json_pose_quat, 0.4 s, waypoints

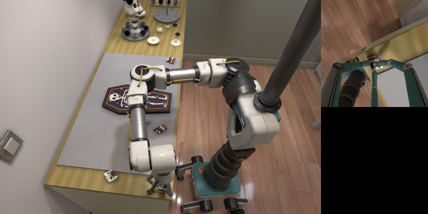R 381 160 44, 0 0 -100, 40 -92 0, 26, tips 0 -20 199, 17 9 200, -17 10 200. Base. Camera 404 399 920, -4 -59 -80, -100 8 -1
{"arm": {"position": [0.381, 0.160, 0.044], "rotation": [0.001, 0.979, 0.205, 0.000], "gripper": 0.026, "thumb": [0.000, -0.020, 0.199], "index": [0.017, 0.009, 0.200], "middle": [-0.017, 0.010, 0.200]}, "base": [0.000, 0.000, 0.000]}

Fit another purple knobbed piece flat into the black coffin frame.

{"arm": {"position": [0.381, 0.159, 0.028], "gripper": 0.013, "thumb": [0.000, -0.015, 0.199], "index": [0.012, 0.007, 0.200], "middle": [-0.012, 0.007, 0.200]}}
